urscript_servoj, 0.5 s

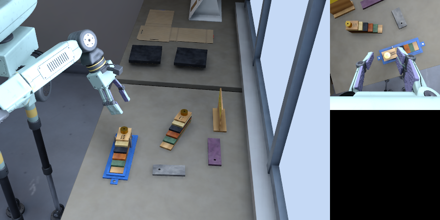R joints 84 109 -50 143 -71 86 82, 550 -9 180, 45 -1 -89, -23 -97 -10, 58. Torso joints 561. Base. Camera 885 -1007 971, -14 77 -62, 98 19 2
servoj([1.4746, 1.9106, -0.8686, 2.5036, -1.2451, 1.5024, 1.4398])
rq_move(131)
set_torso([0.561])
set_base([0.000, 0.000, 0.0000])

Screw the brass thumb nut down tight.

servoj([1.4855, 1.9089, -0.8434, 2.5163, -1.2580, 1.4992, 1.4482])
